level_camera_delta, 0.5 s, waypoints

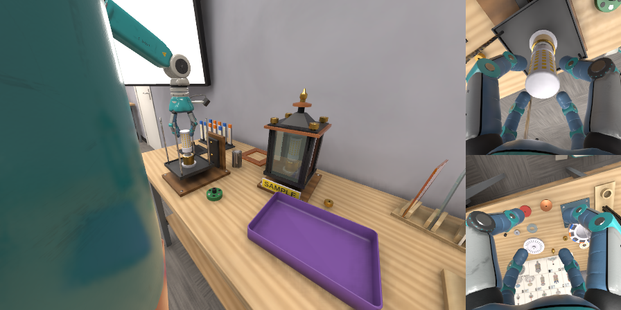R 344 -26 -261, 1 100 0, 32 0 95, 60, tips 0 -36 123, 36 0 123, 0 37 123, -37 0 123. L -181 160 569, -1 100 0, 86 1 -52, 51, tips 0 32 123, 33 0 123, 0 -32 123, -33 0 123. Base. Head 57 24. Camera 1126, 0 41 91, 100 0 0

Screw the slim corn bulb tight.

R500501500500499500499t500501500i500500500m500500500r500500500 L499499500501383501500t500499500i500500500m500499500r499500500 B500500500
